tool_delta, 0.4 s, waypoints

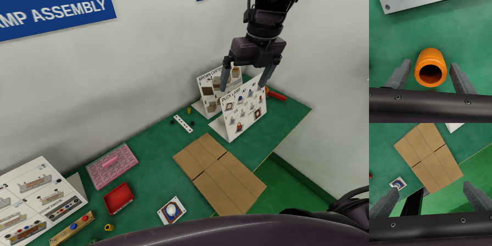R 170 253 349, 0 100 0, 99 0 16, 110. L -489 744 -91, 0 100 0, -93 0 -37, 66. Base. Camera 781, 0 78 63, 100 0 0

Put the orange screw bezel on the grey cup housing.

R500500500 L500500500499500500475 B500500500
